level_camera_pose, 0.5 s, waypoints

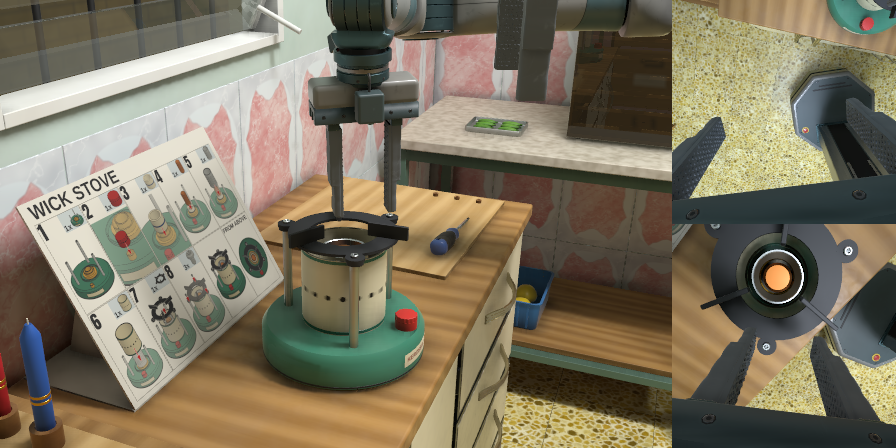R 37 352 927, 2 100 6, 98 -4 18, 58. L 170 137 710, 0 100 0, 6 0 100, 128. Base. Camera 1455, 0 38 92, 100 0 0
R509588482502600506598496518058 L543534427500600500506500600128 B500500500

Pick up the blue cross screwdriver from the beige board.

R521589509515594530561467572058 L542534427
